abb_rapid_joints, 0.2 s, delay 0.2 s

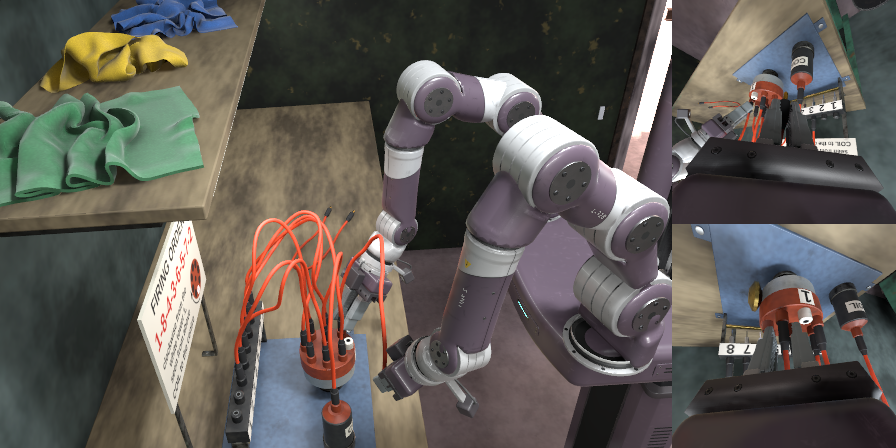R joints -14 33 26 116 -17 -32 2, 466 -52 975, 52 29 -81, -50 87 -1, 24. L joints 18 19 19 131 -83 -34 18, 401 171 1055, 39 -45 -80, 76 65 1, 13. Torso joints 816. Base. Camera 460 802 1831, 1 -81 -58, -100 3 -6
T_ROB_R: MoveAbsJ [-13.9,33.2,26.1,115.9,-17.4,-31.8,1.7], vmax, fine, tool0;
T_ROB_R: g_MoveTo 23.6;
T_ROB_L: MoveAbsJ [18.3,19.1,18.7,130.7,-82.9,-33.9,18.4], vmax, fine, tool0;
T_ROB_L: g_MoveTo 13.4;
Set_torso [815.6];
Set_base [0.0,0.0,0.0];

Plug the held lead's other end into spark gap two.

T_ROB_R: MoveAbsJ [-12.5,24.4,24.0,124.1,-22.8,-27.0,6.3], vmax, fine, tool0;
T_ROB_L: MoveAbsJ [18.8,20.1,17.6,129.9,-84.8,-34.4,20.1], vmax, fine, tool0;
T_ROB_L: g_MoveTo 0.0;
Set_base [0.1,0.1,0.0];
